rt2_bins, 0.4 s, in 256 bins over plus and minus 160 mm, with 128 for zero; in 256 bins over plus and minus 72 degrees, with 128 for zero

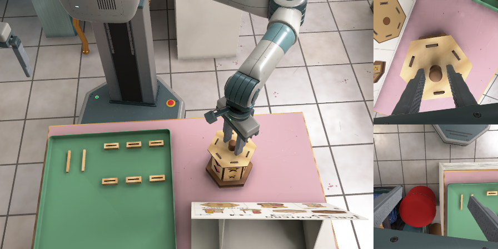R 495 -167 1148, 0 0 -100, 0 100 0, 128. L 584 504 995, 0 0 -100, -76 -65 0, 42. Base. Camera 1227 446 2055, -55 -7 -83, -11 99 -1

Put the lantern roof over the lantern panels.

0 128 128 128 128 128 128 0 127 128 155 128 128 128 171 128 128 128
